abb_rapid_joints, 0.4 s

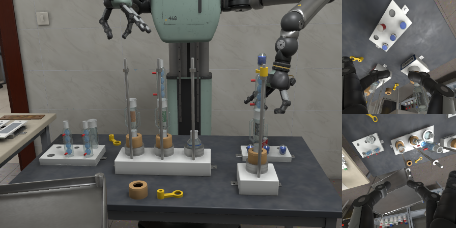R joints 141 35 -122 110 -72 25 82, 540 -201 489, 22 -1 -98, 22 97 4, 35, tips 0 -27 145, 23 102 129, 0 25 147, -23 102 129. L joints 104 66 -123 112 -55 0 -9, 487 320 204, 14 -20 -97, 79 61 -2, 35, tips 0 27 129, 23 -100 131, 0 -25 130, -23 -102 129. Torso joints 794. Base. Camera 1784 105 611, -95 -10 -31, -10 99 -3
T_ROB_R: MoveAbsJ [140.5,35.2,-122.2,109.5,-72.4,25.1,82.4], vmax, fine, tool0;
T_ROB_R: g_MoveTo 34.9;
T_ROB_R: Set_thumb [0.0,-27.3,145.1];
T_ROB_R: Set_index [23.0,102.4,129.4];
T_ROB_R: Set_middle [0.0,25.3,146.5];
T_ROB_R: Set_ring [-23.0,102.1,129.5];
T_ROB_L: MoveAbsJ [103.6,66.2,-123.3,112.0,-54.6,0.3,-8.8], vmax, fine, tool0;
T_ROB_L: g_MoveTo 34.9;
T_ROB_L: Set_thumb [0.0,27.3,128.9];
T_ROB_L: Set_index [23.0,-100.4,131.1];
T_ROB_L: Set_middle [0.0,-25.3,130.4];
T_ROB_L: Set_ring [-23.0,-102.5,129.3];
Set_torso [793.8];
Set_base [0.0,0.0,0.0];

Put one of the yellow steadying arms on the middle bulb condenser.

T_ROB_R: MoveAbsJ [136.4,40.0,-126.8,104.3,-75.6,24.0,86.2], vmax, fine, tool0;
T_ROB_R: g_MoveTo 34.7;
T_ROB_R: Set_thumb [0.0,-27.2,145.2];
T_ROB_R: Set_index [23.0,102.5,129.7];
T_ROB_R: Set_middle [0.0,25.4,146.4];
T_ROB_R: Set_ring [-23.0,102.3,129.3];
T_ROB_L: g_MoveTo 35.1;
T_ROB_L: Set_thumb [0.0,27.2,128.9];
T_ROB_L: Set_index [23.0,-103.7,127.9];
T_ROB_L: Set_middle [0.0,-26.2,130.8];
T_ROB_L: Set_ring [-23.0,-101.8,129.2];
